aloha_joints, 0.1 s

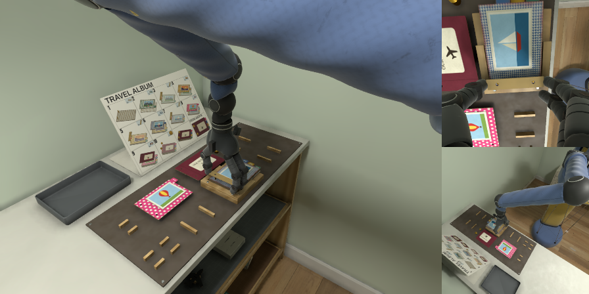R joints 103 6 120 105 56 5 8, 563 -686 57, -1 1 -100, -89 45 1, 104, tips 0 -66 177, 15 63 178, -15 59 178. Torso joints 745. Base. Camera 358 16 633, 24 -81 -53, -96 -29 0
[1.799, 0.113, 2.102, 1.830, 0.980, 0.091, 0.132, 0.69, 0.000, -0.066, 0.177, 0.015, 0.063, 0.178, -0.015, 0.059, 0.178, 0.745, 0.000, 0.000, 0.000]

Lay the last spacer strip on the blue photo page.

[1.791, 0.116, 2.107, 1.827, 0.978, 0.083, 0.134, 0.66, 0.000, -0.063, 0.177, 0.015, 0.059, 0.178, -0.015, 0.059, 0.178, 0.745, 0.000, 0.000, 0.000]
